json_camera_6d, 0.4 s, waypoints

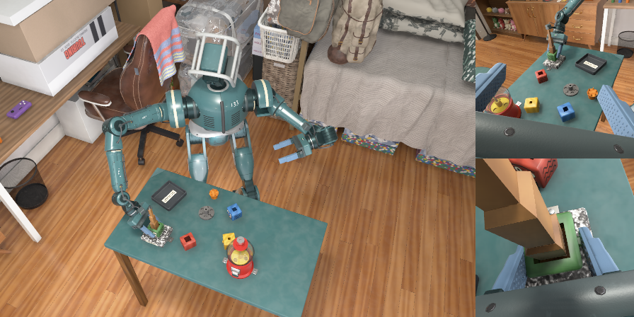R -361 310 1709, 62 68 39, -37 70 -62, 56. L 166 -20 1561, -93 35 8, -9 -46 88, 110. Base. Camera 1553, 0 -66 -76
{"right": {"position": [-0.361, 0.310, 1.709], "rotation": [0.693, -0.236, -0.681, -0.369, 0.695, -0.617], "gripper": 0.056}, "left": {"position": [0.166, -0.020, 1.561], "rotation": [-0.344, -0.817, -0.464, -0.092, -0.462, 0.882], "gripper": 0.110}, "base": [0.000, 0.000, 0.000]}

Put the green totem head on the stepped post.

{"right": {"position": [-0.360, 0.316, 1.718], "rotation": [0.690, -0.239, -0.683, -0.365, 0.699, -0.614], "gripper": 0.045}, "left": {"position": [0.167, -0.020, 1.561], "rotation": [-0.343, -0.817, -0.464, -0.092, -0.462, 0.882], "gripper": 0.110}, "base": [0.000, 0.000, 0.000]}
